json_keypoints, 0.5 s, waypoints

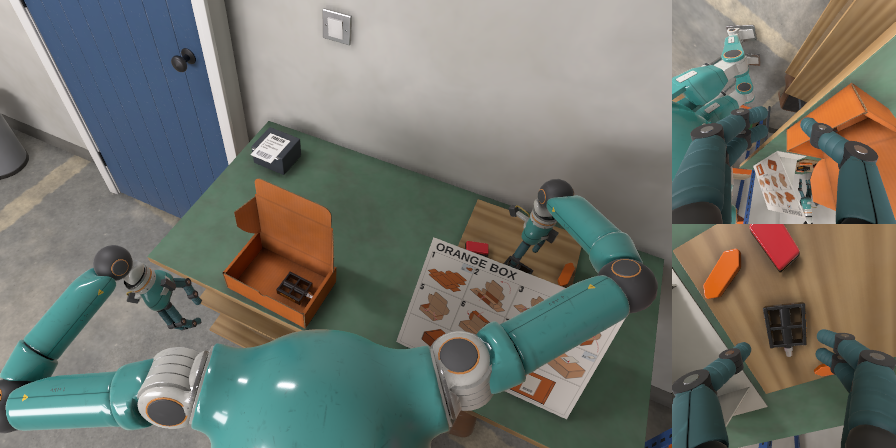R 487 -512 106, -1 0 -100, 71 -71 -1, 73, tips 0 -46 145, 12 44 147, -12 44 147. L 304 307 130, 1 -50 -87, 100 0 2, 36, tips 0 27 146, 12 -26 146, -12 -26 146. Base. Camera -242 -19 1161, 62 0 -79, 1 -100 1
{"right": {"points": [488.3, -511.9, 226.4, 454.6, -478.8, 106.8, 519.9, -544.5, 106.1], "thumb": [0.0, -45.8, 145.2], "index": [11.5, 43.9, 146.6], "middle": [-11.5, 43.9, 146.7]}, "left": {"points": [302.1, 366.7, 234.6, 331.8, 307.1, 130.9, 275.9, 307.0, 130.0], "thumb": [0.0, 27.3, 145.6], "index": [11.5, -25.8, 146.4], "middle": [-11.5, -25.7, 146.5]}, "base": [0.0, 0.0, 0.000]}

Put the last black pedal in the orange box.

{"right": {"points": [488.3, -515.6, 226.4, 453.1, -483.9, 106.7, 521.5, -547.4, 106.2], "index": [11.5, 43.8, 146.6], "middle": [-11.5, 43.5, 146.7]}, "left": {"points": [302.0, 366.6, 233.7, 331.2, 306.8, 130.1, 275.5, 306.7, 129.4], "thumb": [0.0, 27.6, 146.1], "index": [11.5, -25.4, 146.0], "middle": [-11.5, -25.4, 146.5]}, "base": [-0.2, -0.5, 0.000]}
